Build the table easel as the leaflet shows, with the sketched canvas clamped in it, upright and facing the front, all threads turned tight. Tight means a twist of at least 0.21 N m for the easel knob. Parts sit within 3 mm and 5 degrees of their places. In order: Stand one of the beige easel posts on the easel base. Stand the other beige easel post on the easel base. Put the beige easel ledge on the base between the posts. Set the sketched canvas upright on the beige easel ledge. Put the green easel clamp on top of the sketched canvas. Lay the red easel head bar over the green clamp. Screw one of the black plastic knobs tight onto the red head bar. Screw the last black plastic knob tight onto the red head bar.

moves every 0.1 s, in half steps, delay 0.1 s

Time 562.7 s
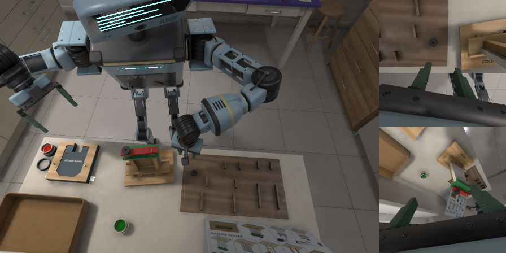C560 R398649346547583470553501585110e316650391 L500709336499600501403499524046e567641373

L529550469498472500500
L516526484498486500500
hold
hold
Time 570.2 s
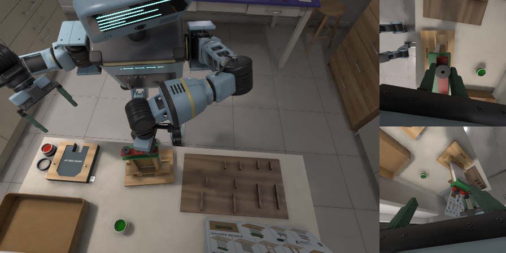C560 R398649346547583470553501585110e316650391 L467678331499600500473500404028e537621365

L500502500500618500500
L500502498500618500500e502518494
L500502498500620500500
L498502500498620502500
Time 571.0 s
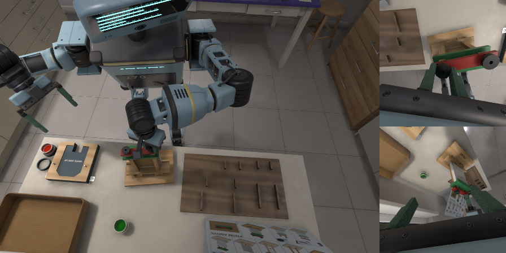C560 R398649346547583470553501585110e316650391 L467678331500600499411500545028e538631361

L500502500502620500500
L500502500500620500500
L498502500500618500500
L498502502500618500500e502512498
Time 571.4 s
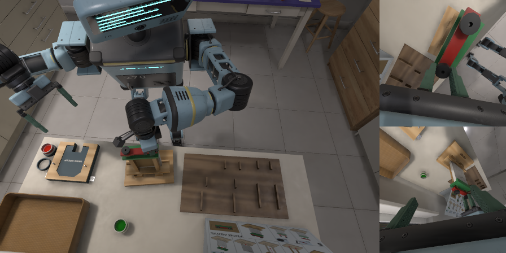C560 R398649346547583470553501585110e316650391 L467678331499600499479500598028e538634360

L500502502500620500500
L500502500500620500500
L500502500500618500500
L500502500500620500500
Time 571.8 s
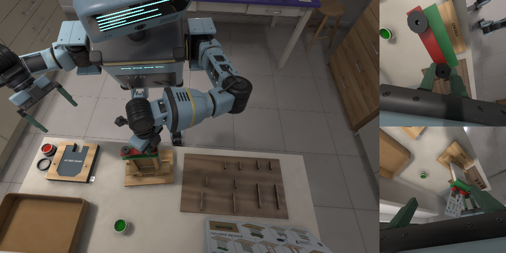C560 R398649346547583470552501585110e316650391 L467678331499600500571501571028e537638359

L500502500500620500500e500510498
L500502500500618502500
L500502500500618502500
L500502500500620500500
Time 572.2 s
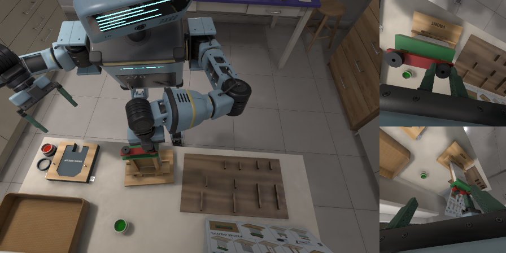C560 R398649346547583470553501585110e316650391 L467678331499600499600501490028e538640359

L498502500500620500500e498508498
L500502500502612500500
L500502500502570500500
hold
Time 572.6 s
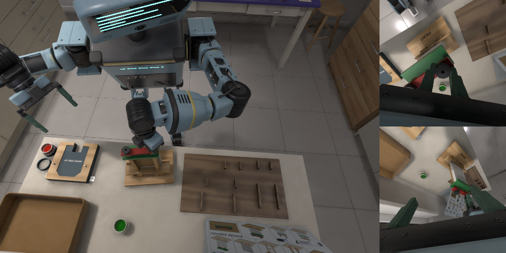C560 R398649346547583470553501585110e316650390 L467679331499600499566500425028e537642359

L500502500500504500500
hold
hold
L500504500500450500510e504470506
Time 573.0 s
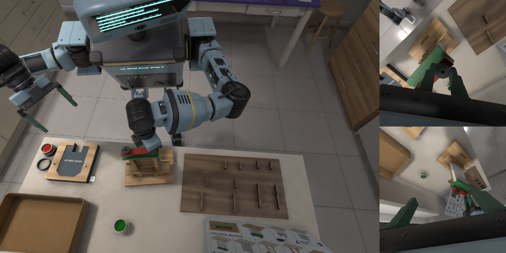C560 R398649346547583470553501585110e316650390 L467679331499600499556500417028e537642359

L498504498500400502500
L500502498500382502500
Re500500500 L500502500500384502500e502484504
L500498500500384500500
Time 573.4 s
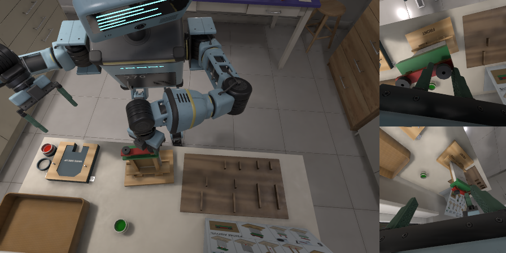C560 R398649346547583470552501585110e316650391 L466679331499600500596501472038e538637360

L500498500500382500500
L500498500500382500500
L500500500500382500500
L500500500498382500500e500478506
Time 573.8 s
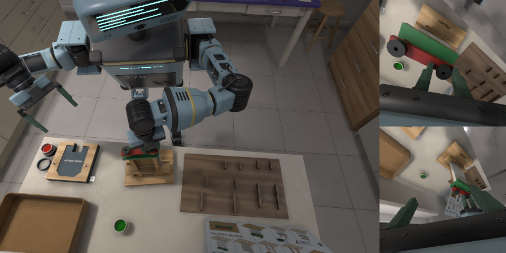C560 R398649346547583470553501585110e316650391 L466679331499600499583501556038e538634360

L500500500498382502500
L500498500500382502500
L500500500500382502500
L500500500500382500500e496476506
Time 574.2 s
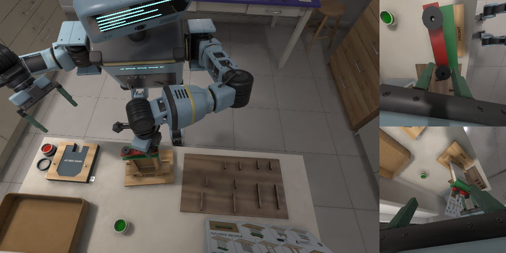C560 R398649346547583470553501585110e316650391 L466679331499600499520501598038e538631361

L500500500500382500500
L500500500500382500500
L500500500500382500500
L500498500500386502500
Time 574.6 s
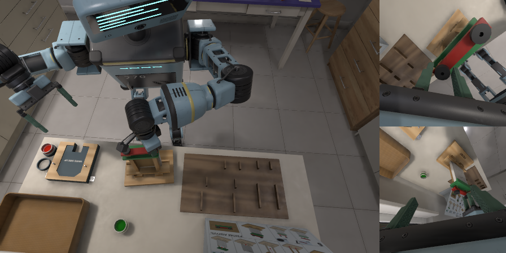C560 R398649346547583470552501585110e316650391 L466679331500600499437501578038e537626363

L500500500498390500500
L500500500500388500500
L500500500500386500500
L500500500500384500500
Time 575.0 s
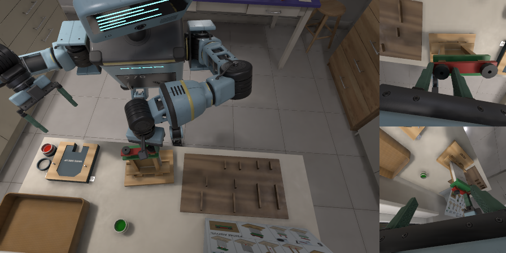C560 R398649346547583470553501585110e316650391 L466679331500600500400500494038e537622364

L500500500500382502500
L500498500498380502500
L500500500500382500500
L500500500500382500500
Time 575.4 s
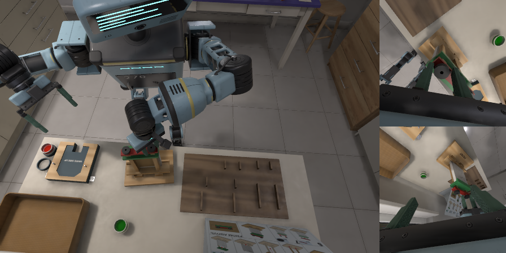C560 R398649346547583470553501585110e316650391 L467679331499600499441499419038e536618366

L500500500500386500500e490472512
L500498500500420500500
L500500500500468500500
hold
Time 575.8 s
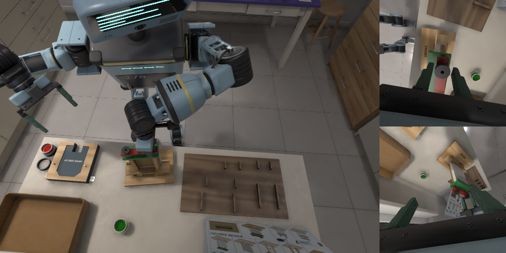C560 R398649346547583470553501585110e316650391 L466679331500600500505500400038e534614368

L500500500
L500498500500504500482
L500498500500540500500
L500498500500586500500
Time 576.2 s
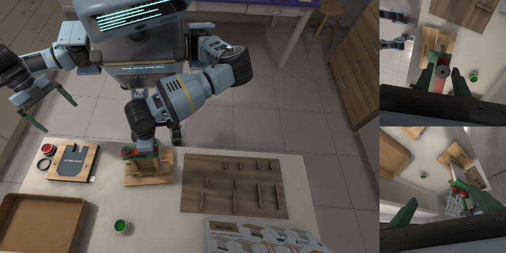C560 R398649346547583470553501585110e316650391 L466679331500600500504500400035e534614368

L502498500502610500500
L500500500502616500500
L500500500500618500500e506522492
L500500502500618500500
